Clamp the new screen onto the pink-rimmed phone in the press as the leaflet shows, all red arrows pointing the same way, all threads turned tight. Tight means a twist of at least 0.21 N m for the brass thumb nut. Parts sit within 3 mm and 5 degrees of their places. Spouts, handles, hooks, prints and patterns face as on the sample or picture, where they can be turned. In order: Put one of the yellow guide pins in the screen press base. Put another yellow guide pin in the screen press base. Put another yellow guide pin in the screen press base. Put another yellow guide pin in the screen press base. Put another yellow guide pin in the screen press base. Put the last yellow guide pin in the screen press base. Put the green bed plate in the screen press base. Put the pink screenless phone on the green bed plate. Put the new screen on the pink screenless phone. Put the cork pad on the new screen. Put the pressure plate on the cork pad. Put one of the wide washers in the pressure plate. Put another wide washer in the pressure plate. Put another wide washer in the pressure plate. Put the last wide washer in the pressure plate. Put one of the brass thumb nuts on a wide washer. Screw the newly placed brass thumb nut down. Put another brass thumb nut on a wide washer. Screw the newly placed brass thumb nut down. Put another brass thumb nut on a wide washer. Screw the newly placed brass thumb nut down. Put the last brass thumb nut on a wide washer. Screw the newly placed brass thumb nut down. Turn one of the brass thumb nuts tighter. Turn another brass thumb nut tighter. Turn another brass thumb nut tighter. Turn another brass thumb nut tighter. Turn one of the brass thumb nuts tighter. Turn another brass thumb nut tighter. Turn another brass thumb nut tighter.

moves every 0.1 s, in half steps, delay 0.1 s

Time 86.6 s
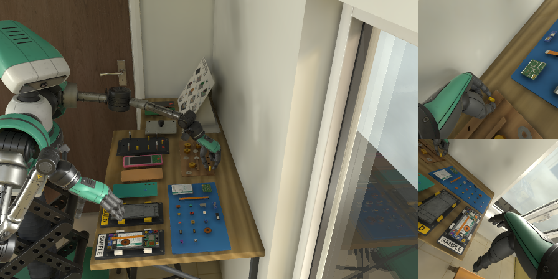C529 R430683467500600499599500514096t515488623i521606624m504606625r487607622l472604602e356701453 L509720589499600500402499520007t515469624i515437626m506456575r490460566l478461560e410666634

Lt500495500i501506500
hold
Lt500495500i501506500
Lt500496500i501506500
Lt500496500i500506500
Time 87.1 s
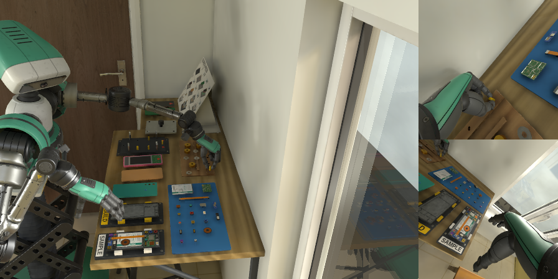C529 R430683467500600499599500514096t515488623i521606624m504606625r487607622l472604602e356701453 L509720589499600500402499520000t515464624i516443626m506456575r490460566l478461560e410666634

Lt500498499i500503499
L500500500t501494498i501507497m500500498r500500499l501499499
Lt501489496i502510495m500500497r500500497l501500497
Lt501488496i502511496m500500497l501499497
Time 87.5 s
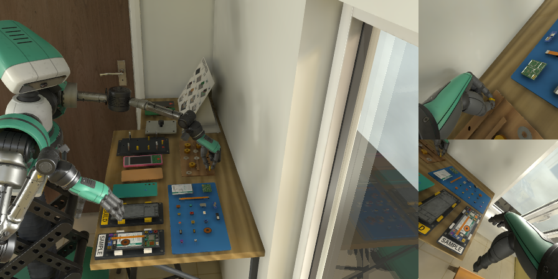C529 R430683467500600499599500514096t515488623i521606624m504606625r487607622l472604602e356701453 L509720590499600500402499520000t515464624i516445626m506456574r490460566l479461559e410666634

Lt501488496i502511496m500500497r500500497
Lm500500497r500500497l501499497
Lm500500497
Lm500500497r500500497l500500498
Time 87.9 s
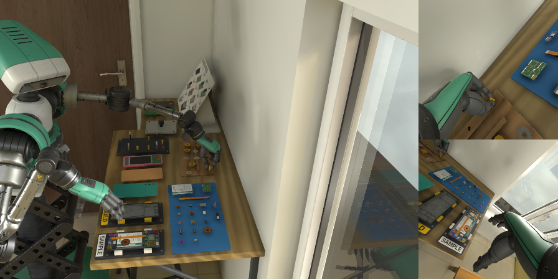C529 R430683467500600499599500514096t515488623i521606624m504606625r487607622l472604602e356701453 L509720589499600500402499520000t514463624i517445626m506456570r490460562l479460555e410666634

L500490500t502489497m500500497r500499497l500500498
L500472500
L498446502500502500500m500500497r500499497l500499498e501470512
L494424506500510500500
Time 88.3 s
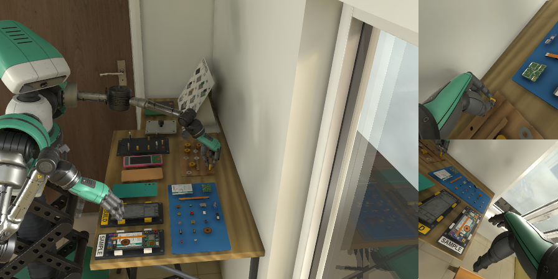C529 R430683467500600499599500514096t515488623i521606624m504606625r487607622l472604602e356701453 L509716589499600500402499521000t515463624i517445626m506456566r490459559l479460553e410665635

L475420519500520500500
L446432536500528500500t502489496m500499498r500499499l500499499
L422454555500532500500
L409474562500536500500
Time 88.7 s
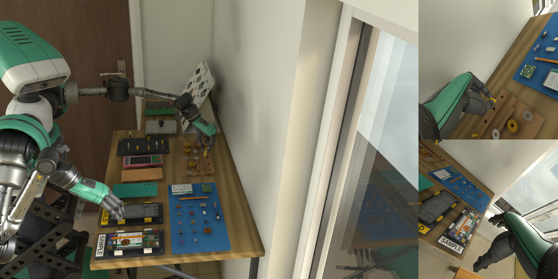C529 R430683467500600499599500514096t515488623i521606624m504606625r487607622l472604602e357702452 L502701594500600500406500535000t515463624i517445626m506455564r490458557l478459552e408659645

L405490564500536500500e436506603
L405498562500536502500e430506593
L407498562500536502500
L407502564500536502500
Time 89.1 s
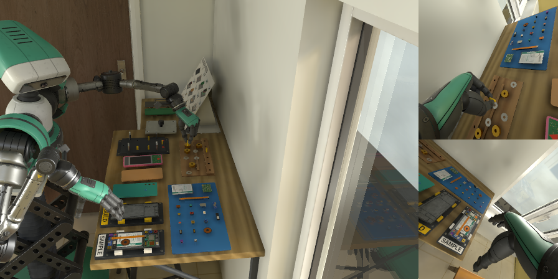C529 R430683467500600499599500514096t515488623i521606624m504606625r487607622l472604602e356701453 L483699607500600500418500558000t515463624i517445626m506455563r490458557l478458551e395659667

L407502564500536502500
L405502564500536502500
L405502564500536502500
L405502564500536502500
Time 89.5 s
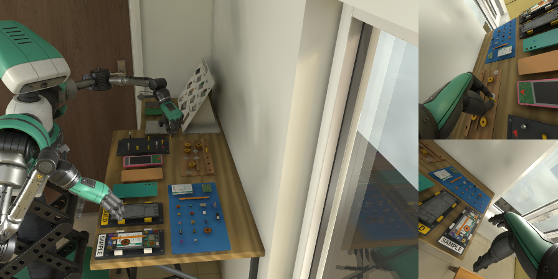C529 R430683467500600499599500514096t515488623i521606624m504606625r487607622l472604602e357702453 L464699621500600500436500576000t515463624i517445626m506455563r490458557l478458551e379662681

L407502564500536502500
L407500564502536502500e419490533
L407502562502536502500e421484527
L407506562500536502500
